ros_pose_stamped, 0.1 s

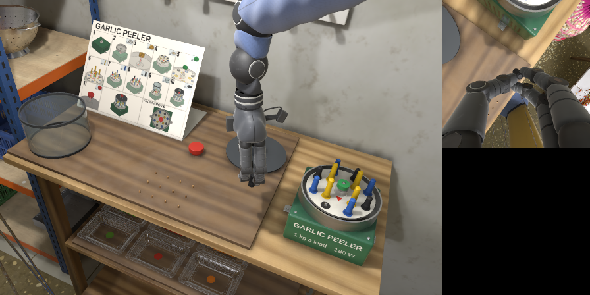R 628 -322 169, -2 -18 -98, -59 -79 16, 0, tips 0 -9 175, 15 16 179, -15 -1 173. Camera 114 -702 752, 57 53 -63, 72 -69 7
pose: {position: {x: 0.6283, y: -0.3222, z: 0.1689}, orientation: {x: 0.947, y: -0.308, z: 0.017, w: 0.091}}
gripper: {position: 0.0000}
thumb: {thumb_x: 0.0000, thumb_y: -0.0085, thumb_z: 0.1748}
index: {index_x: 0.0152, index_y: 0.0158, index_z: 0.1788}
middle: {middle_x: -0.0152, middle_y: -0.0013, middle_z: 0.1728}

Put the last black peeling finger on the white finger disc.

pose: {position: {x: 0.6536, y: -0.3657, z: 0.1843}, orientation: {x: 0.962, y: -0.259, z: 0.024, w: 0.090}}
thumb: {thumb_x: 0.0000, thumb_y: 0.0275, thumb_z: 0.1508}
index: {index_x: 0.0152, index_y: -0.0236, index_z: 0.1563}
middle: {middle_x: -0.0152, middle_y: -0.0204, middle_z: 0.1604}
